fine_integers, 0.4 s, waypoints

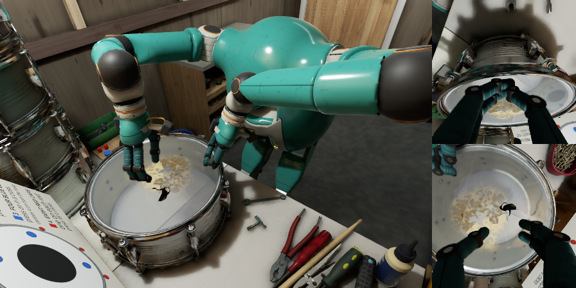R 535 -35 982, 5 4 -100, 87 49 6, 50, tips 0 -34 145, 12 33 147, -12 33 146. L 390 25 914, 34 -28 -90, 74 67 7, 0, tips 0 -5 140, 12 9 138, -12 -1 146. Base. Camera 718 377 1378, -55 -54 -64, -65 75 -7
53512,-3459,98226,15762,26901,955,4978,0,-3401,14549,1151,3304,14684,-1152,3270,14645,38951,2492,91435,11149,24598,-1667,0,0,-454,13958,1151,887,13793,-1152,-75,14583,0,0,0

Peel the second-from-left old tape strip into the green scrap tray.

53978,-2242,97965,15762,26903,1035,4974,0,-3398,14588,1152,3337,14689,-1152,3304,14651,38972,2785,89723,11135,24796,-1709,0,0,494,14589,1152,-427,14717,-1152,-350,14702,2,14,4
